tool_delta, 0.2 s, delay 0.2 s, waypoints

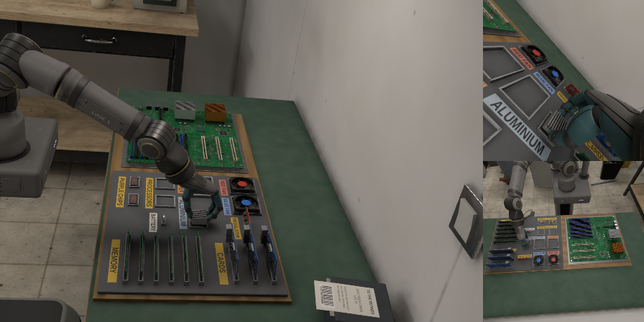R 9 752 1062, 0 100 1, 99 0 13, 27, tips 13 19 104, 20 59 105, 4 59 105. Base. Camera 798, 7 49 87, 99 -13 0

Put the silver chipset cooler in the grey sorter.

R501500505500500499485t501517495i499492498m500492497 B500500500
